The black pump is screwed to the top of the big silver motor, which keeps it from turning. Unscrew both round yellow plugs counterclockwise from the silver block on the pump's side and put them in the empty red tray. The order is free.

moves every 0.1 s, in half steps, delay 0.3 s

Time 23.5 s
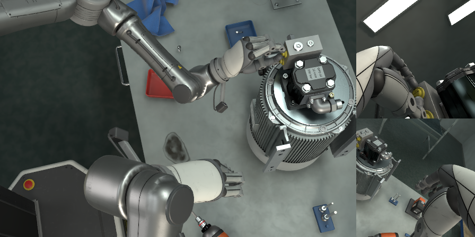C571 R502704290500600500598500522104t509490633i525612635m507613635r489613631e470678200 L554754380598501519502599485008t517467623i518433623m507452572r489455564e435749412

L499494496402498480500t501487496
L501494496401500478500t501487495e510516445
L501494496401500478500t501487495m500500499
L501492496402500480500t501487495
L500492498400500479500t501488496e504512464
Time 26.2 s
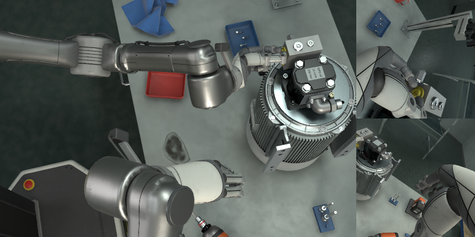C571 R502704289500600500598500522104t509490633i525612635m507613635r489613631e470677200 L554754379598500519513426434010t517467622i519431624m507451568r489453561e435766384

L498496502571500514500m500500501r500501501e512480521
L498498502590500518500m500501506r500502505
L497498503602500521500r500503507
L498498502606500522500m500500506r500502507e507476530
L496498499606500520500m500500506r500501505
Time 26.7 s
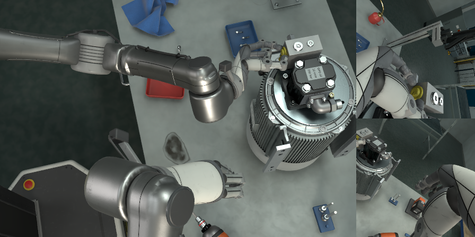C571 R502704289500600500598500522104t509490633i525612635m507613635r489613631e470678200 L554754379598500519517458411016t516472623i518427624m507451568r489454561e436763387

L496498501606500520500m500501505r500500503e503472542
L496498501604502519500m500501504
L498498502604502521500r500500501
L498500502606500522500e497460557
L496500501606502520500
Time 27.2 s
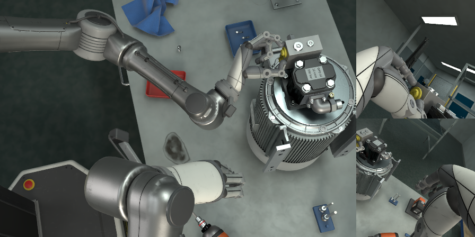C571 R502704289500600500598500522104t509490633i525612635m507613635r489613631e470678200 L554754379598501519516554417016t516472623i518427624m507453578r489457570e437757397

L498498502606502520500e495440567
L498500502604502521500
L498498502603502523500e496418565
L498498502605502524500
L498498502605502524500e499396551
